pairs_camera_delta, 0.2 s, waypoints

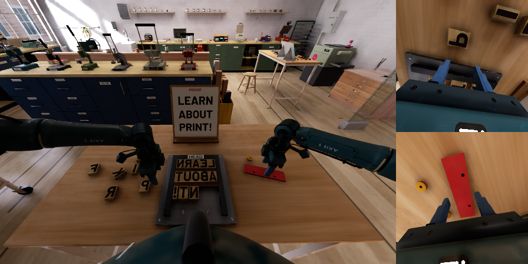R 299 153 576, 0 77 64, -26 62 -74, 59. L -166 170 527, 0 76 64, -4 -64 76, 55. Base. Head 0 40. Camera 533, 0 -77 -64

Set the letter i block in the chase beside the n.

R: position x=+0 y=+0 z=+0 | L: position x=-58 y=-17 z=+22 rotation rx=+0.0 ry=-0.8 rz=-0.4 | base forward=+0 left=+0 turn_left=+0.0
